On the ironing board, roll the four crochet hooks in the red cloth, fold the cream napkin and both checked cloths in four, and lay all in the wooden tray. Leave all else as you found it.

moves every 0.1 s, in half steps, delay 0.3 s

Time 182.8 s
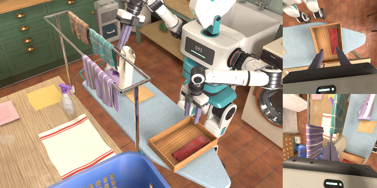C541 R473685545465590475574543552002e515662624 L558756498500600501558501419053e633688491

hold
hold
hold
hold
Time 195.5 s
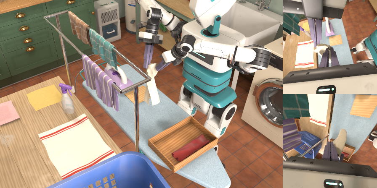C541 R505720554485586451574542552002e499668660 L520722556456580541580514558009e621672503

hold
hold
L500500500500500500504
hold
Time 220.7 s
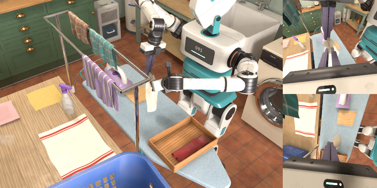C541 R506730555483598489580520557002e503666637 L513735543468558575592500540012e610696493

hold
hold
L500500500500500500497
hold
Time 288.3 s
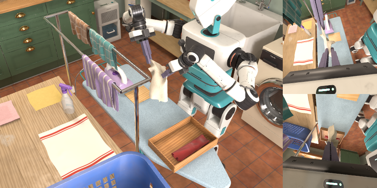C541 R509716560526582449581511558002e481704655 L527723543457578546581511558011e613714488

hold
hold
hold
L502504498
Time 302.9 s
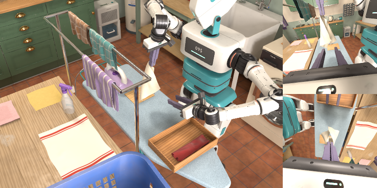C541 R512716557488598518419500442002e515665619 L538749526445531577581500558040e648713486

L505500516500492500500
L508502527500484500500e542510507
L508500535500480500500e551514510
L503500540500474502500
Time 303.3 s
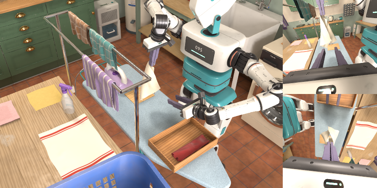C541 R512716557488598517419500442002e515664619 L538749526444531577581500559040e647707487

L497500544502472502500
L491500541502470502500
L483500537500470502500
L480500535502470502500
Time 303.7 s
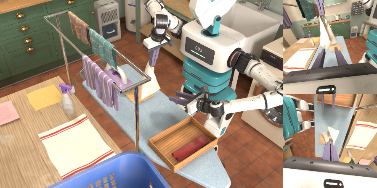C541 R512716557488598517419500442002e516665619 L539749534433531567571500571040e657709489

L474500530502470502500
L470502528502470502500
L468504526500472502500
L460508523500478502500
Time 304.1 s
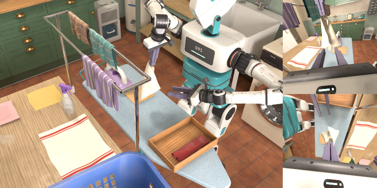C541 R512716557488598517419500442002e516665619 L536749543418529550553500585040e660709490

L453512519502486502500
L449514512502488502500
L449514508500490502500
L463510507500494502500
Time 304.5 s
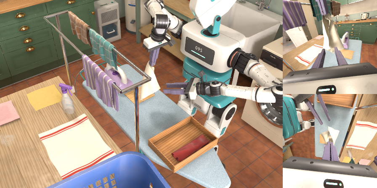C541 R512716557488598517419500442002e516665619 L530749549410528535536501593040e648708487

L478506502500496502500
hold
hold
hold
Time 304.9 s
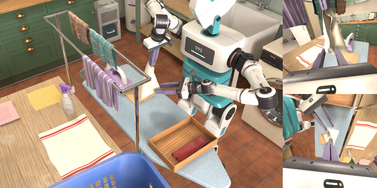C541 R512716557488598517419500442002e516665619 L518753552407526527528500596040e633711485

hold
L500500500500500498493
hold
L500500502500500500500
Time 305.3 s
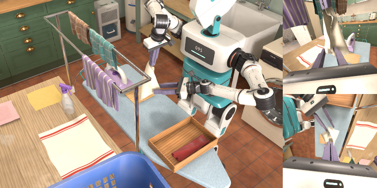C541 R512716557488598517419500442002e515665619 L517753552407525526527500596040e631712485

hold
L500500500
L500500500500500500493
hold
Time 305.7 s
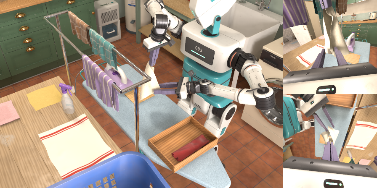C541 R512716557488598517419500442002e515665619 L517753552407526526527500596040e631711485

L500500500500500500493
hold
L500500500500500500493
hold
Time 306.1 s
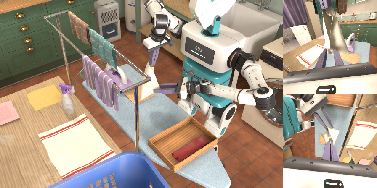C541 R512716557488598517419500442002e515665619 L517753552407526526527500596026e631712485

L500500500500500500496
hold
L500500500500500500497
hold
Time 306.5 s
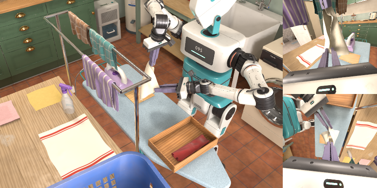C541 R512716557488598517419500442002e515665619 L517753552407526526527500596012e631712485

L500500500500500500497
hold
hold
L500500500500500500504
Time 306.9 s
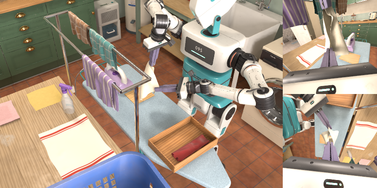C541 R512716557488598517419500442002e515665619 L517753552407526526527500596002e631712485

hold
hold
hold
hold
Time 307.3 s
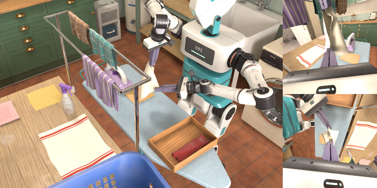C541 R512716557488598517419500442002e515665619 L517753552407526526527500596002e631712485

hold
hold
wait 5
R500500500498504500500 L500500498
R500500502498508498500 L502498494498502498500
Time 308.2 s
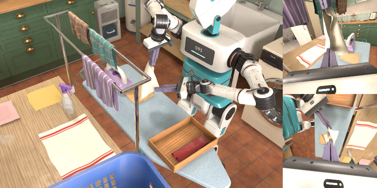C541 R512716557488598517419500442002e515665619 L517753552407526526527500596002e631712485

R498500502496516498500 L503496492496504496500
R498500502494524498500 L505492490494506494500
R500498504494530498500 L507490488494508494500
R500498504492534497500 L507488486495508492500
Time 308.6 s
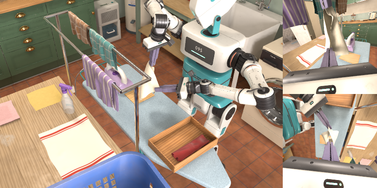C541 R512716557489598517417500444002e515665619 L517753551407527526528500596002e632711485

R498498502492536499500 L507488486495508492500
R498498504492536497500 L507488486493510491500
R498498504492536497500e494488522 L507488488493510491500
R498498502492538497500 L507486488493508491500
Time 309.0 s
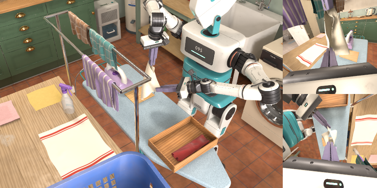C541 R511716558494599514407499464002e514664622 L518751549410532530533502594002e636703487

R498498502492538497500 L507486488495508492500
R498500502492536497500 L507486488495508492500
R498498502492536497500 L507486490493508491500
R498496502490536497500 L507484490493510491500
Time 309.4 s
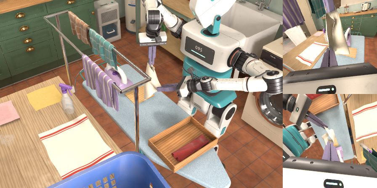C541 R511715558499600509400500492002e512662626 L520748546415539534540505592002e638691490

R498496504492536497500 L505484490493510491500
R498498504494536498500 L507484492493508491500
R498498502494536498500e507490519 L507482492493508491500
R498498502496536498500 L507482492490508493500e502468524
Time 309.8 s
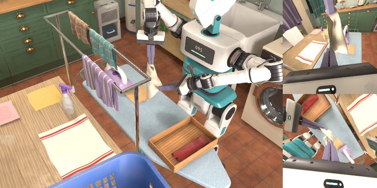C541 R511715559503600502402502520002e511661631 L522744544420546538546507588002e639680495

R496498504498536498500 L506482494490508493500e503476518
R496498504498538498500 L505482492490506493500e503478518
R498498502496538498500 L505482492490506493500e503478520
R498496504496536498500 L507480492491508491500e501478520
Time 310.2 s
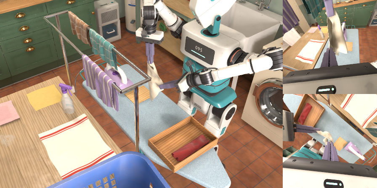C541 R510715559504600497412505547002e512659635 L523740542426554540552509585002e639671502

R498496504498536498500 L506478494489508491500e499478520
R498498504498536498500e493502512 L504478494488508493500e499480520
R498498502496536498500 L504478494490508493500e499482520
R496498502496538498500 L504478494490506493500e499486516
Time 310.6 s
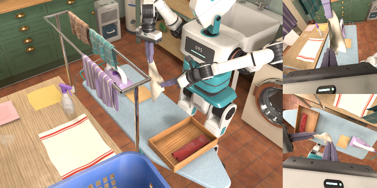C541 R509714560505600493429508570002e513657639 L524736540431561540557512581002e640666506

R498496504498538498500e493502512 L506478494490506493500
R498496504498536498500 L507478492490508493500
R494496504498536498500 L504480494490508493500e493492508
R496496506498538498500e497500514 L504480494490508493500e494496506
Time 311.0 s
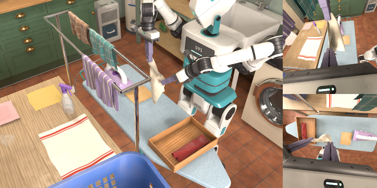C541 R509714561504599490452511587002e513657642 L525731539437568538562515577002e639662510

R496496506496538500500e489506515 L507480492490506493500e495494508
R494496506496538500500 L505480492488504493500e497492510
R494496506496536502500e497500516 L505478492486504495500e497490510
R493494508496536504500 L505478490486504495500e497492512
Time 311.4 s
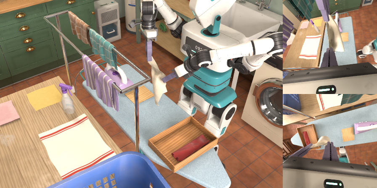C541 R508713561503599487479513597002e512657644 L527726537443574536567517572002e638660513

R491496507496538504500e503498514 L505480488488502495500e497492510
R491496507496538504500e497500512 L507480488488502495500e497492510
R491496509498538504500e501496512 L505480490486502495500e497492510
R489496511498538504500e503496510 L505480490486502495500e495494510
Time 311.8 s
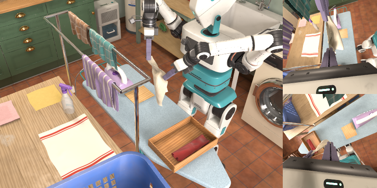C541 R507712562498598482506518598002e511657648 L527722536447579531571521568002e637658515

R489494511498538504500e501498508 L505480488488504495500e495494508
R493494508496536504500e505496508 L503478490488504497500e495494508
R496494506494536504500e501498508 L503480492486502495500e493494508
R493492508494536504500 L503478492486502495500e491496509
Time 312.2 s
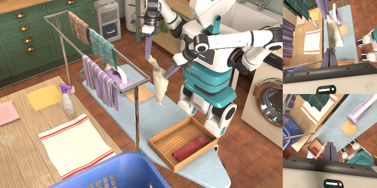C541 R506711564491598480534522592002e511657651 L528717534451584524572524564002e636656517

R493492510496536502500 L503480492488502495500e491496509
R495494508496536502500 L503480492488504495500e491496507
R495494508496534502500 L503480492488504497500e492496505
R495494508496528502500 L502484494490502497500e492498501
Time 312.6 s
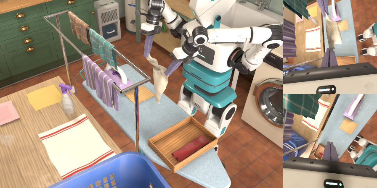C541 R504709565483596480557527578002e512656653 L529712532454588516575528560002e635655519

R496496506498520502500e502498500 L500490494492500497500e494500498
R498498504498512502500 L500494496e494502496
L500498498498500500500e498502496
R500500500500502500500
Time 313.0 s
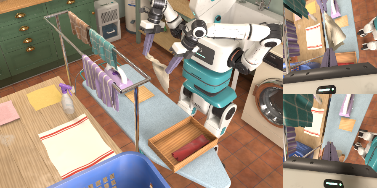C541 R503708567477595481574530560002e516653654 L530708530457590510577530556002e633654520

hold
hold
R498500500
hold
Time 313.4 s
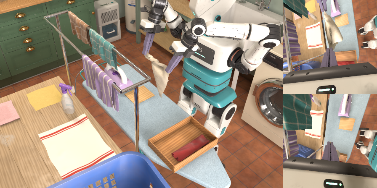C541 R503707568475595482577531555002e516654654 L530708530458590508577531556002e633654520

hold
hold
hold
hold
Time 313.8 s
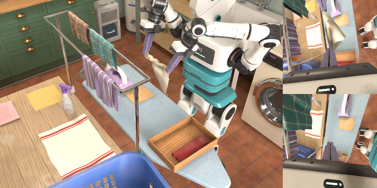C541 R503707567475595482578531555002e516654654 L530708530458590508577531556002e633654520

hold
hold
hold
R502506500498500498500 L498500502502502500500
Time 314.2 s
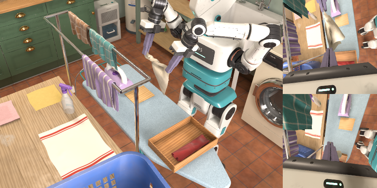C541 R503707567475595482578531555002e516654654 L530708530458590508577531556002e633654520

R502516500496498494500 L498500504506502500500e495514482
R504530496493496489500 L496502506512504501500e496526466
R506542494489496483500 L495504510518504503500e495534458
R509550493487496479500 L493504514524506504500e495538454
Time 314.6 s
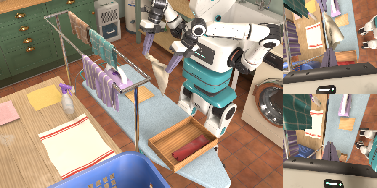C541 R503708567475595482578531555002e515654654 L530708530458590508577531555002e632655519

R511554493486494475500 L493502516526506504500e495536460
R513556491484492475500 L491502513526506504500
R513552491484492475500 L491502513526506504500
R513548489484494475500 L493502514524506506500
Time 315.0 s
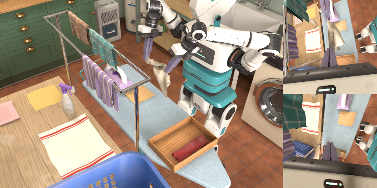C541 R505717566488596473579526556002e509659659 L528708532457588521579525557002e631661511

R511548489482496477500 L493502512522504506500
R511546487479496478500 L493504510520502503500
R513542487479496478500 L493504512518502503500
R513540485482498477500 L493502510518502505500
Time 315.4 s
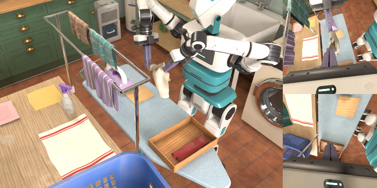C541 R507728564508592462580517557002e499669665 L527709535455580539580517557002e631668504

R513538485482498477500 L493502510518502505500
R511534485483496481500 L493502508518502503500
R509528487485496483500 L494502506514502503500
R507520490489498487500 L496500504510502503500
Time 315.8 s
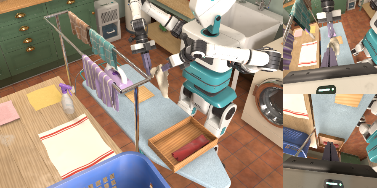C541 R510738561524582449581512557002e492681671 L525709538453572551581512558002e631673500

R506512494492500493500 L498502502506502502500
L500500502504500500500
R500500500500500498500
L500500500500500500500
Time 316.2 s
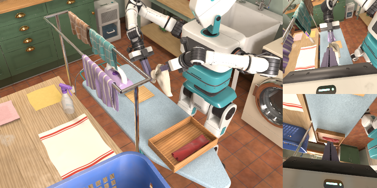C541 R512744558536572441581507558002e487690673 L524710539452565559581507558002e630677497

R500500500
hold
hold
hold
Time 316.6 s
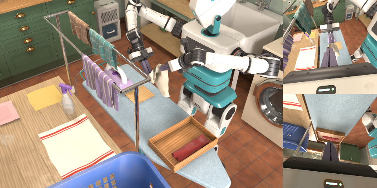C541 R512745558537571440581507558002e487691673 L524710539452564560581507558002e630678497

R500500500500500500510
R500500500498500500520
hold
R500500502498498498539
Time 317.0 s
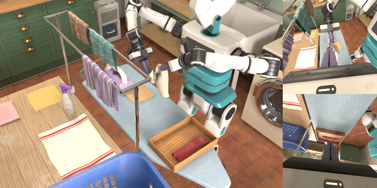C541 R513745558537571440581507558002e487691673 L524710539452564560581507558002e630678497

R498498504496498496500
R493498510494500494519
R480500533491500489500
R466502554487498485500
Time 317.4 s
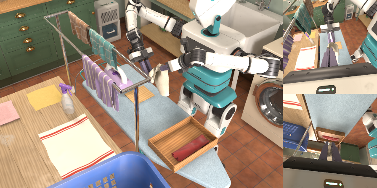C541 R513745558538570439581507558026e487692674 L524710539452564560581507558002e630678497

R460508557485498483500
R460516551487500483500
R467526540489500485500
R474532530489500487500
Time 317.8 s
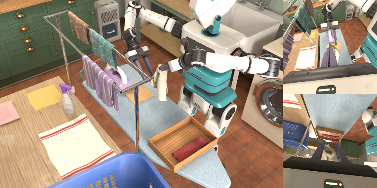C541 R508745565543562435581505558045e488701684 L524710539452564560581507558002e630678497

R482528521493500491500
R489518511496500494500
R496508504
hold
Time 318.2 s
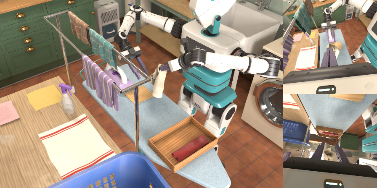C541 R501750574550550429581501558045e490711693 L524710539452564560581507558002e630678497

hold
hold
hold
hold
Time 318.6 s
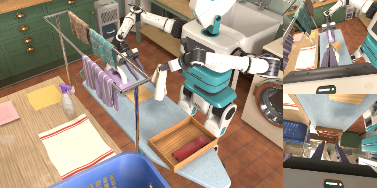C541 R499752576551547428581500558045e491713694 L524710539452564560581507558002e630678497

hold
hold
hold
hold
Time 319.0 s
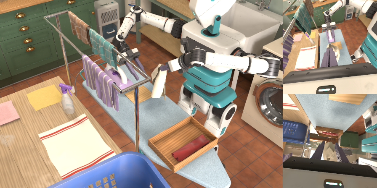C541 R499752576551547428581500558045e491712694 L524710539452564560581507558002e630678497

hold
hold
hold
hold
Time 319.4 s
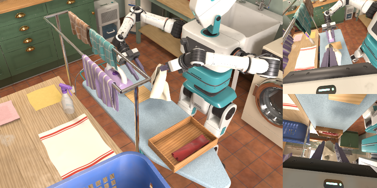C541 R499752576551547428581500558045e491712694 L524710539452564560581507558002e630678497

hold
hold
hold
hold
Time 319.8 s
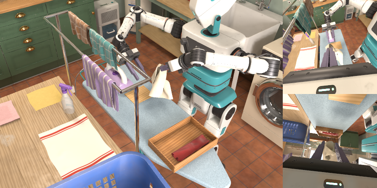C541 R499752576551547428581500558045e491712694 L524710539452564560581507558002e630678497

hold
hold
hold
hold
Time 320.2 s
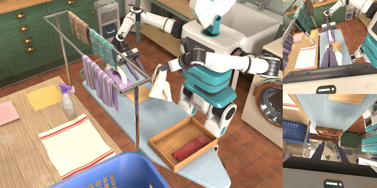C541 R499752576551547428581500558045e491712694 L524710539452564560581507558002e630678497

hold
hold
hold
hold
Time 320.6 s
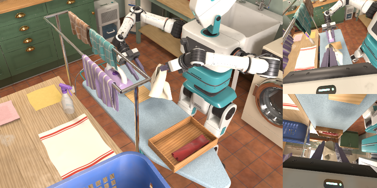C541 R499752576551547428581500558045e491712694 L524710539452564560581507558002e630678497

hold
hold
hold
hold
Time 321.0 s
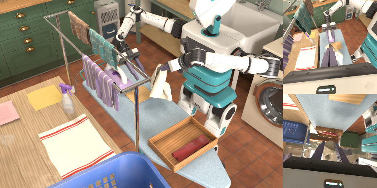C541 R499752576551547428581500558045e491712694 L524710539452564560581507558002e630678497

hold
hold
hold
hold
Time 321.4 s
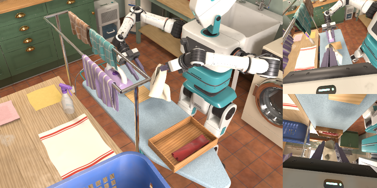C541 R499752576551547428581500558045e491712694 L524710539452564560581507558002e630678497

hold
hold
hold
hold
